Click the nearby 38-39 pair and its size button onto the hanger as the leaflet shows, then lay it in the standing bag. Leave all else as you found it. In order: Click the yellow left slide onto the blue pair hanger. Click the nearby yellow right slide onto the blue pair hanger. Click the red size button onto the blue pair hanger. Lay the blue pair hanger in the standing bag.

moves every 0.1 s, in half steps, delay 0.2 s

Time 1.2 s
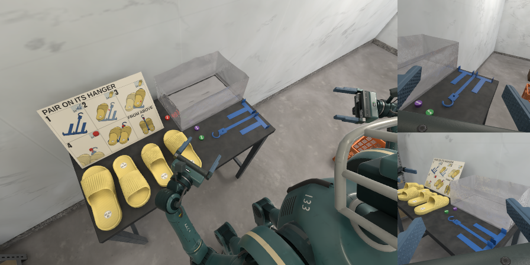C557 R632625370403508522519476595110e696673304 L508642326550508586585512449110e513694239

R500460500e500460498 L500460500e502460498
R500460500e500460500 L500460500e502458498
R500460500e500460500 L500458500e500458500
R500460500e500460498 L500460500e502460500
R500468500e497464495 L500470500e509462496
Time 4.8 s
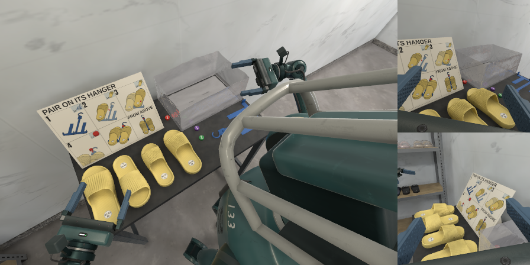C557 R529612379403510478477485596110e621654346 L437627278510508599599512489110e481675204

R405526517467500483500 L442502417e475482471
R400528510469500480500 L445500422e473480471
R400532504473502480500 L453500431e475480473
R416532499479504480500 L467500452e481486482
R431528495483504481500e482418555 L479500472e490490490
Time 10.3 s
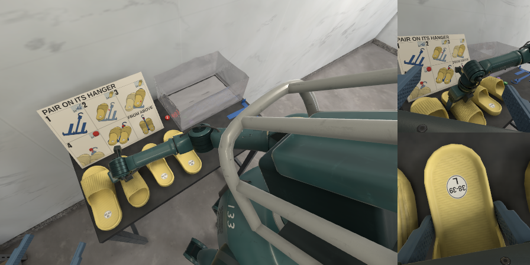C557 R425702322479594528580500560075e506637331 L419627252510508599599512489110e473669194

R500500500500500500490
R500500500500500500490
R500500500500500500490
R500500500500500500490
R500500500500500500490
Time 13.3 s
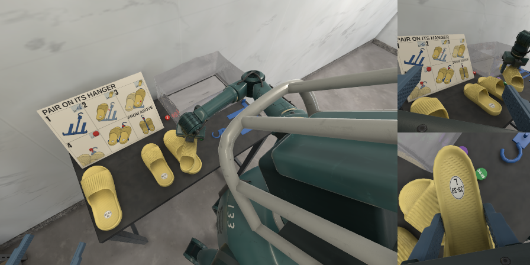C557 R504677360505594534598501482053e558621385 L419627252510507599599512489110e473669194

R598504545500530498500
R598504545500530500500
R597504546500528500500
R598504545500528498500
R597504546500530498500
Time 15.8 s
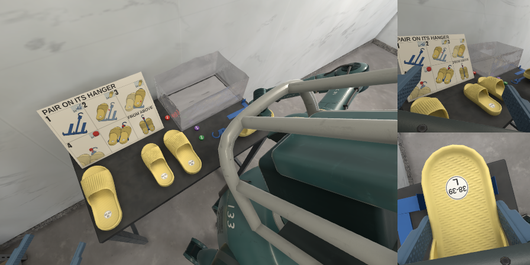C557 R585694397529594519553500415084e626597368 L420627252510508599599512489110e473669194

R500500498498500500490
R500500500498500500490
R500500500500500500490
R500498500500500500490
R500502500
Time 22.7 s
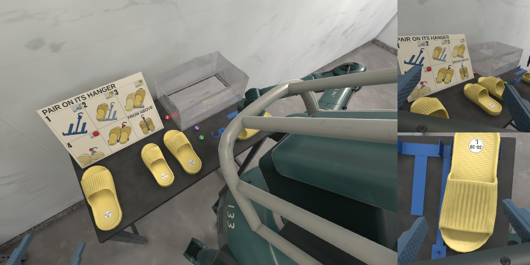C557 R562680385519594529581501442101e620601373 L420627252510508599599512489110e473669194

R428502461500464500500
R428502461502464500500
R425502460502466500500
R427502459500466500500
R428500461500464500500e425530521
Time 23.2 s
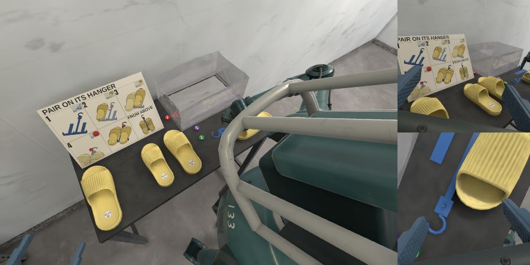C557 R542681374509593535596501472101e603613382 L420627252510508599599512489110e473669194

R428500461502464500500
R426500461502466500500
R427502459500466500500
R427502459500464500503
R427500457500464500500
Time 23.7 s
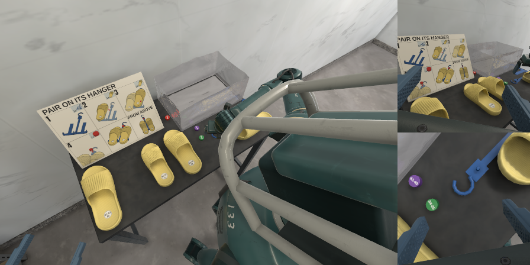C557 R522681363498593537600501504101e581621386 L419627252510508599599512489110e473669194

R427500457500466502500
R427500459500466502500e428510492
R431502460500466500500e430504489
R436500463500468500500
R443500466500472500500
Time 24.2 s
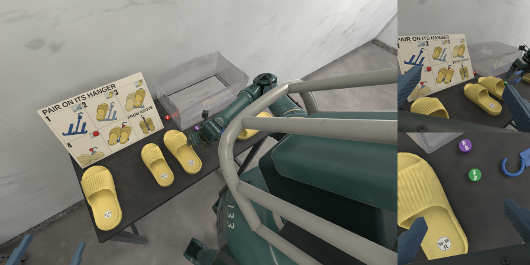C557 R500681351485593534592500540104e561625385 L420627252510508599599512489110e473669194

R455500475500480502500
R471500482500486502500
R486500491
R495500497500498500500
hold
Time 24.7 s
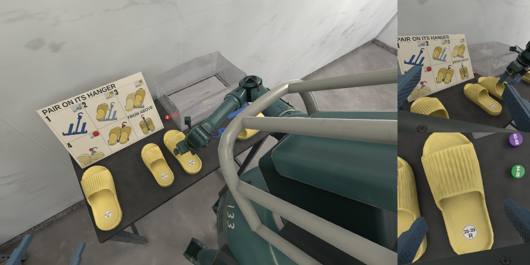C557 R490681344479593532584500555104e551627382 L419627252510508599599512489110e473669194

hold
hold
hold
R502500502
hold
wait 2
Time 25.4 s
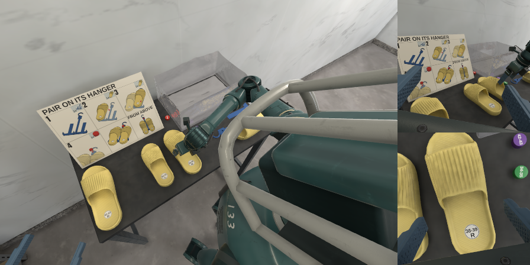C557 R490681345479593531584500555104e552627382 L420627252510508599599512489110e473669194

R500514498
R500532498500498500500
R500550498
R500562498
R500566498
R500564498
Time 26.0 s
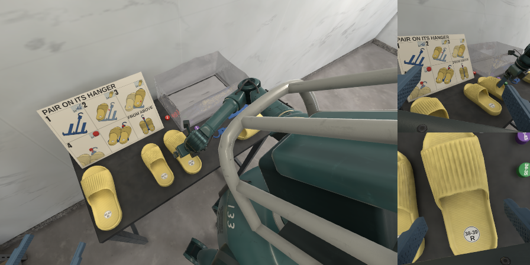C557 R490689344479593531583500556104e552631381 L420627252510508599599512489110e473669194

R500550498e499514494
R502534500e502506500
R500514500
hold
hold
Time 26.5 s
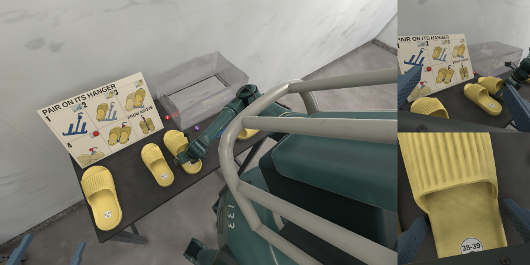C557 R490703344479593531583500556104e552635379 L419627252510508599599512489110e473669194

R500500500498498500460
R500500500500498500460
R500500500500500500460
R500500500500500500460
R500500500500500500490
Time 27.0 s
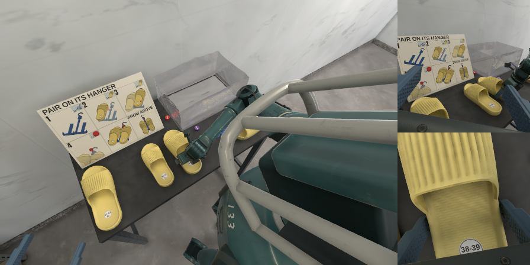C557 R490703344479593531582500557089e552635379 L420627252510508599599512489110e473669194

R500500500500500500490
R500500500500500500490
R500500500500500500490
R500500500500500500490
R500500500500500500490
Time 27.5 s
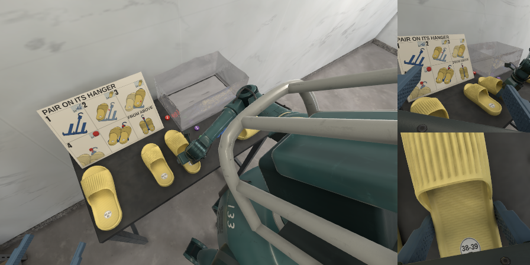C557 R490703344479593531583500556074e552635379 L420627252510508599599512489110e473669194

R500500500500500500490
R500500500500500502490
R500500500500500502490
R500500500500500500490
R500500502500500500490
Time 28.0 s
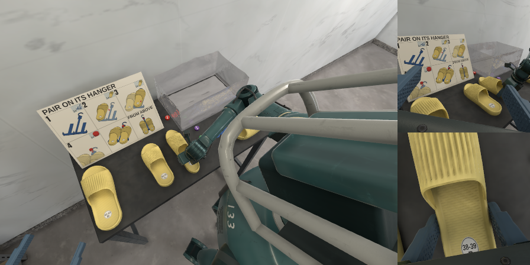C557 R490703344478593531583500556062e553635379 L419627252510508599599512489110e473669194

R498500502500500500490
R498496500500500500490
R498482500500500500490
R500462500500500500490
R502436500500500500490
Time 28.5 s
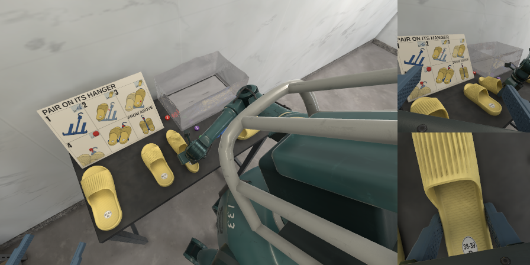C557 R490701344479593531583500557054e553635379 L419627252510508599599512489110e473669194

R502416502500498500490
R512408508500490500500
R524412515500480500500
R535436521500472500500
R540464524500466500500e575458522
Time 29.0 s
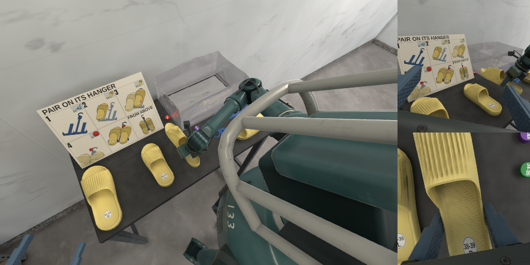C557 R493680346476593529578500563052e557625384 L419627252510507599599512489110e473669194

R543484525500464500500e584462516
R545494525500464500500
R545498525500464502500
R545502525500466502500
R547504524500466500500
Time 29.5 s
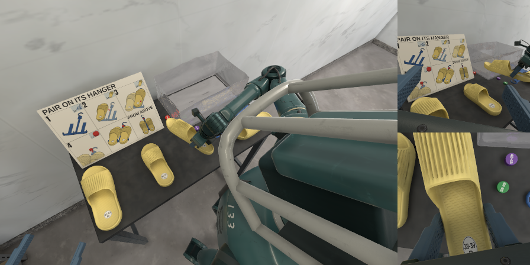C557 R503675352469593520556500583052e580616388 L419627252510507599599512489110e473669194

R547502524500464500500
R545502525500464502500
R545502525500464502500
R547502526500464502500
R550502530500464500500
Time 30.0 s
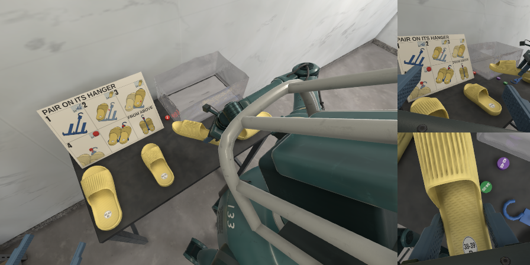C557 R516676358463593509525501597052e605609382 L420627252510507599599512489110e473669194

R551502534502464500500
R552502539502464502500
R557502544500464502500
R561502550500464500500
R565504559500464500500e539486464
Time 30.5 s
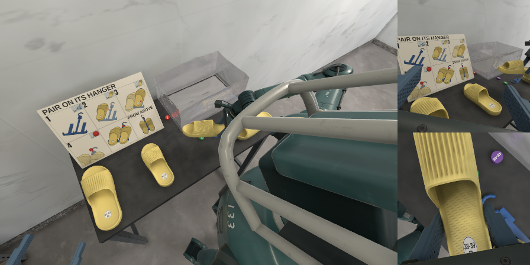C557 R530676367462593497491500600052e623601371 L419627252510507599599512489110e473669194

R569506568500466502500e530490469
R571504576502470502500e519496477
R570504581502474500500e511500487
R564504584500480500500e503504497
R561506589500486500500e495504505
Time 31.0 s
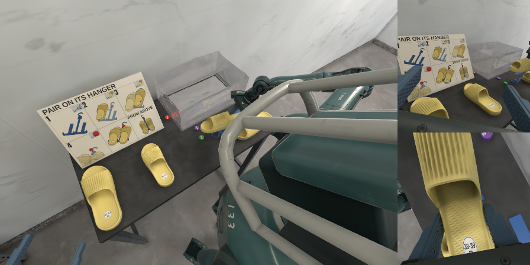C557 R548678385465593485462500592052e630599364 L420627252510507599599512489110e473669194

R557506590502490500500e489508513
R555506590502490500500e484512518
R555504590502492502500
R555508588500494500500
R548524575502494500500
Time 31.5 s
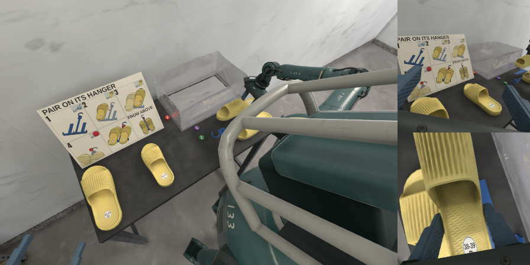C557 R565679410467593481451500587052e627601367 L419627252510508599599512489110e473669194

R536544559502494500500
R520550532
R507546511
R502532500
R500520500
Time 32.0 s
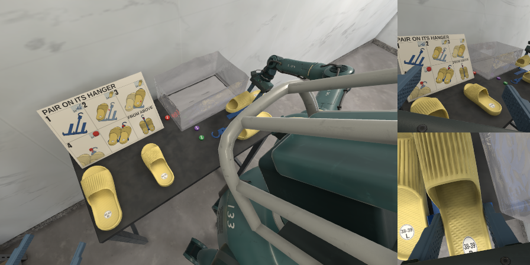C557 R575688425468593480447500585052e618605374 L419627252510508599599512489110e473669194

R500514500
R500514498
R500508498
hold
hold
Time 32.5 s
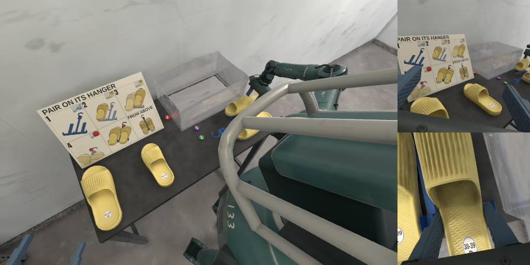C557 R575694425468593480447500585052e617605376 L420627252510508599599512489110e473669194

R488502491
R475508481
R475522479
R480534484
R490540490498500500490
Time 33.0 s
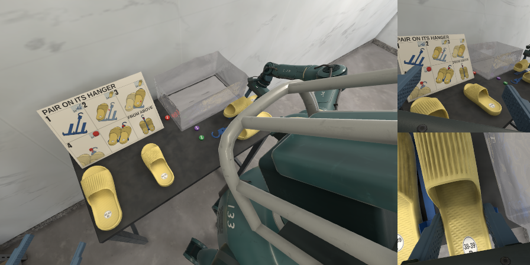C557 R571695422468593480447500585053e616606376 L419627252510508599599512489110e473669194

R497538497498500500490
R500534500500500500490
R502534500500500500490
R502536500500500500490
R502532500500500498490
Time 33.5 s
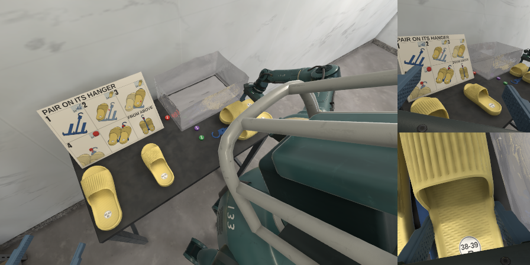C557 R569702421468592480447500585078e613608378 L419627251510507599599512489110e473669194

R502522498501500496490
R502508498501500496490
R502496500501500496490
R502486500502500498490
R502484500500500498490
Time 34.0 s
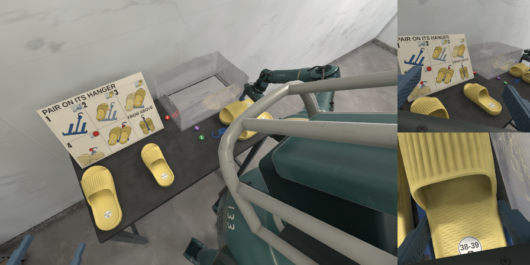C557 R569702421467592480447500585087e614607377 L420627252510508599599512489110e473669194

R500490500500500498500
R498506500
R498516500498500500510
R500512498
hold
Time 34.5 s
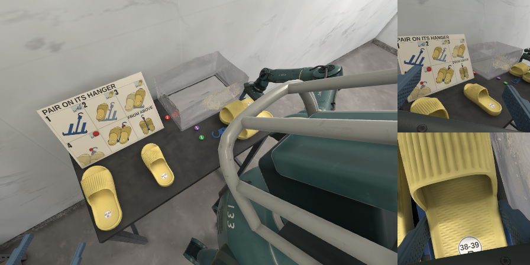C557 R570701421468593480447500585093e614607377 L420627252510508599599512489110e473669194

hold
hold
hold
R500500500500500500460
R500500500500500500460
R500500500500500500460
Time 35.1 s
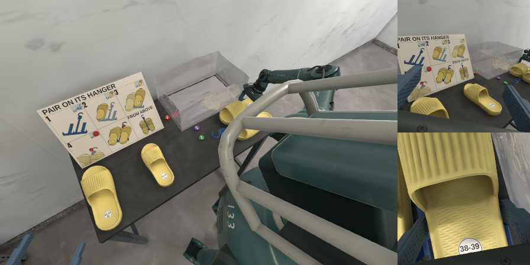C557 R570702421468593480447500585095e614607377 L419627252510508599599512489110e473669194

R500500500500500500460
R500500500500500500490
R500500500500500500490
R500490500500500500490
R500474500
R502462500
R502458500500500502500
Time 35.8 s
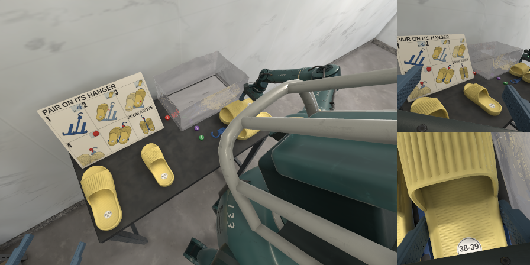C557 R570700420469593480447501585089e615607377 L419627252510508599599512489110e473669194

R500478500
R500512500
R498536500500500500500
R500544500
R500542500
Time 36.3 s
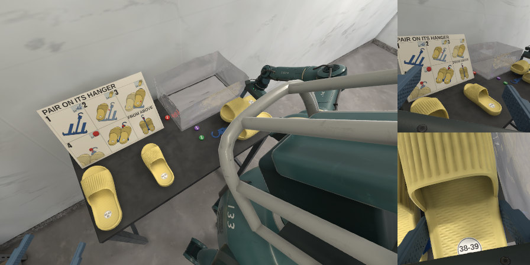C557 R570699420468593480447500585089e616606376 L419627252510508599599512489110e473669194

R500536500
R500530502
hold
R500524500
R500510500
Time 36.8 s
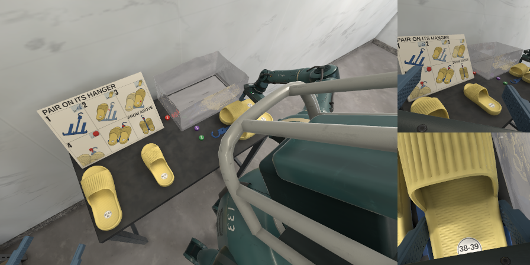C557 R570703420468592480447500585089e613608378 L419627251510507599599512489110e473669194

R500498500
R500486500
R500480500
R500484500
R500498500
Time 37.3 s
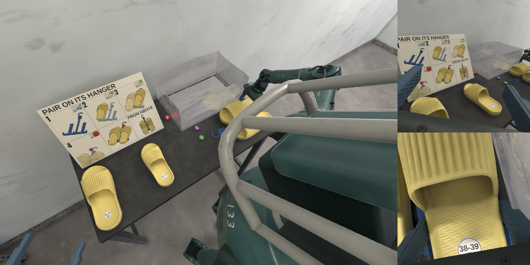C557 R570701421468593481447499585089e615607377 L420627252510508599599512489110e473669194

R500512500
R500514498498500500510
R500508500498500500509
R502502500
hold
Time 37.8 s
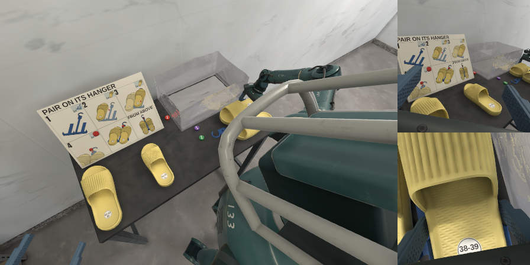C557 R570702421468593480447500585098e614607377 L419627252510508599599512489110e473669194

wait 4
R498502498
hold
hold
hold
R500480500
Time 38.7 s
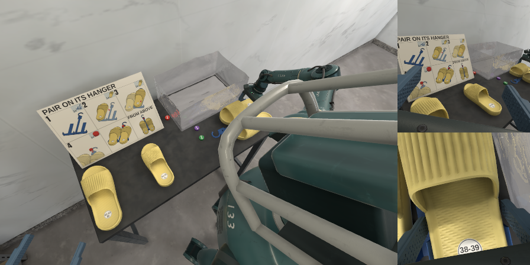C557 R570703420468593480447500585098e614607377 L419627252510508599599512489110e473669194

R500458500
R500432498
R495412495
R482404486502500498500
R465408473503498495495
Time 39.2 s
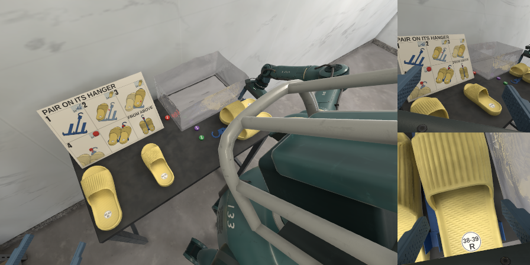C557 R569689420468593480447500585098e620603373 L420627252510508599599512489110e473669194

R449420458503498493500
R437432449505498493493
R430438444505498493500
R429442442505498493497
R428446443504498491500
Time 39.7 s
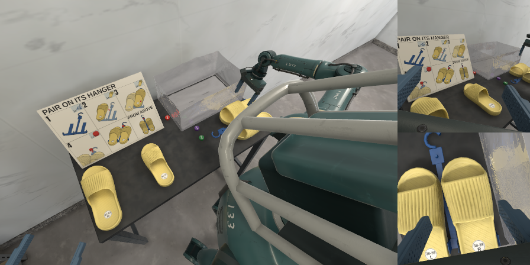C557 R555668409474595484446499584090e624600369 L420627252510507599599512489110e473669194

R424448444504498491497
R418456447504498491500
R413468450505498493500
R407480453505498493500
R402492457504498491497
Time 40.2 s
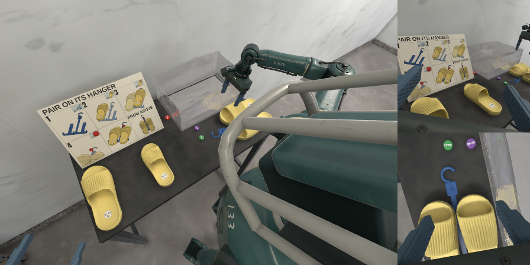C557 R530654393482598489445499583084e614603377 L420627252510508599599512489110e473669194

R399506463504498491500e393522545
R399518470506500490500e389518535
R400528475506500492500e387516526
R401538477505498493500
R404544483505498493500
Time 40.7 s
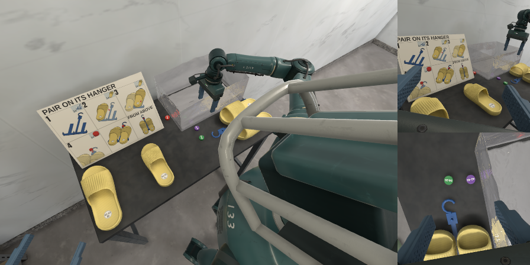C557 R503658384491599494444500583081e585610388 L419627252510508599599512489110e473669194

R404550485505498493500
R405550487505498495500
R407550486507498494500
R413550489505500495500
R426548490503500495500
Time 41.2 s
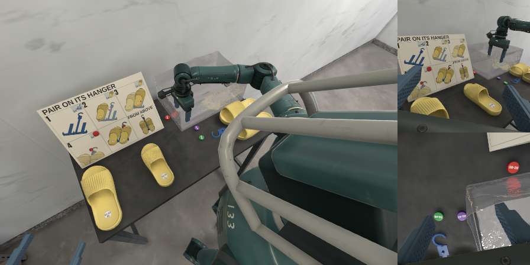C557 R479670380498600498443500582081e555616386 L420627252510508599599512489110e473669194

R456546496
R484540500502498500500
R498524502
hold
hold
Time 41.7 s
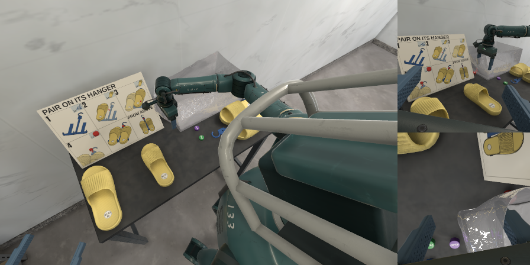C557 R469680379501600500442500581081e543620381 L420627252510508599599512489110e473669194

hold
hold
hold
hold
hold
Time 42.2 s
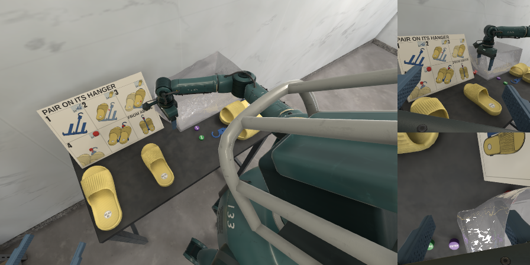C557 R469680379500600500442500581081e543620381 L420627252510508599599512489110e473669194

hold
R510484506
R517468513
R520452516
R520442514
R515432511
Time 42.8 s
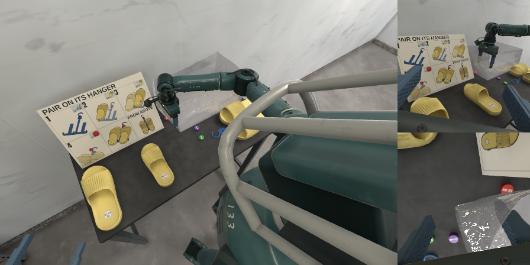C557 R472674381500600500442500582081e546617383 L420627252510507599599512489110e473669194

R510430506
R505442503
R502460500
R500478500
hold
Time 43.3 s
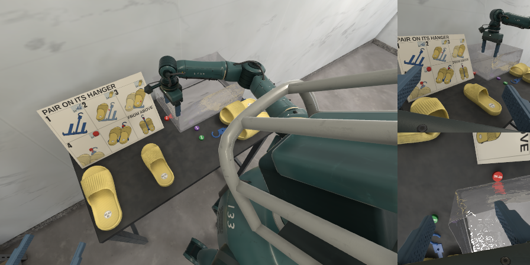C557 R474658383500600500442500582081e548611384 L419627252510507599599512489110e473669194

hold
hold
hold
hold
hold
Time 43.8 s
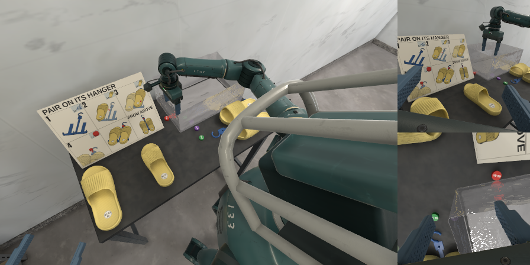C557 R474657383500600500442500582081e548610384 L420627252510507599599512489110e473669194

hold
hold
hold
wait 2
R490512494
R479526488
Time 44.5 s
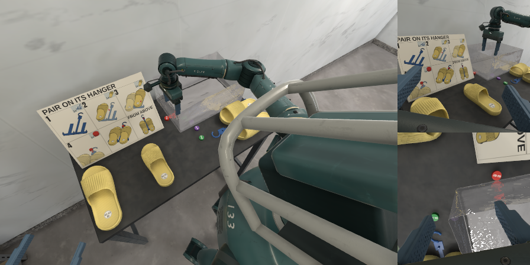C557 R474657383500600500442500582081e548610384 L420627252510508599599512489110e473669194

R467546481
R464562477
R472574484
R484582493
R493584497
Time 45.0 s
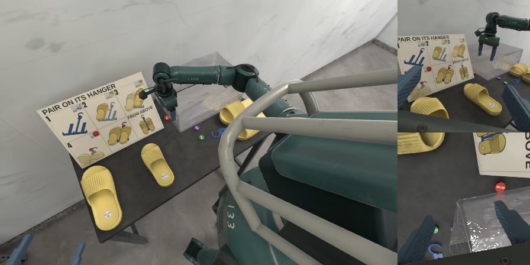C557 R467669378501600500442500581081e541616381 L419627252510508599599512489110e473669194

R498582502
R498572517
R497558531
R496540546
R496528554500500502500
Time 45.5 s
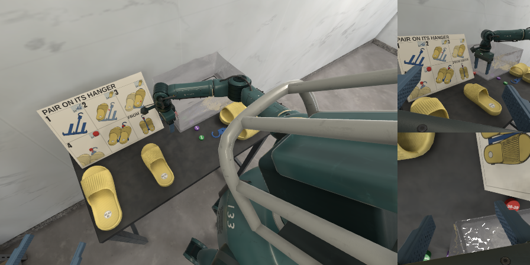C557 R465690380501600500442500581081e539625378 L419627252510508599599512489110e473669194

R495526552
R497528548
R495532540
R497534531
R498532519
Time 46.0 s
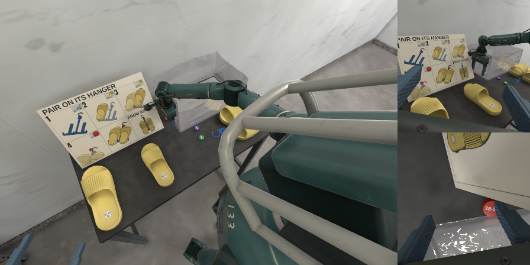C557 R465699394500600500442500581081e534627374 L420627252510508599599512489110e473669194

R500526508
R500514502
hold
hold
R500502500500500500460
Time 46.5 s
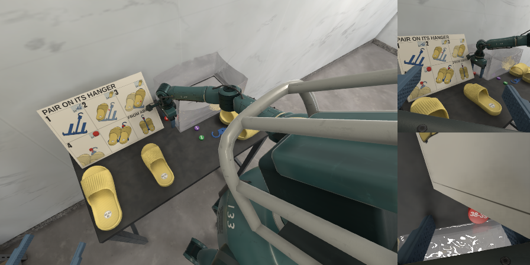C557 R464705397500600501442500581081e532629372 L420627252510507599599512489110e473669194

R500502500498500500460
R500502500498500500460
R502502500500500498460
R502502500500500498460
R502502498498500500460
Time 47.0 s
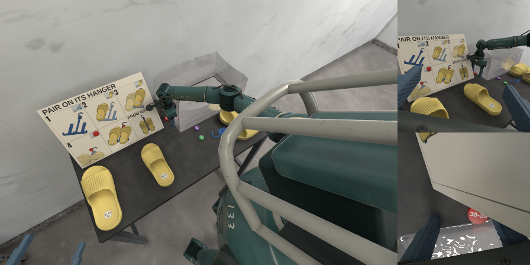C557 R464705398500600501442499581053e532629372 L420627252510507599599512489110e473669194

R500502498498500500468
hold
hold
hold
hold
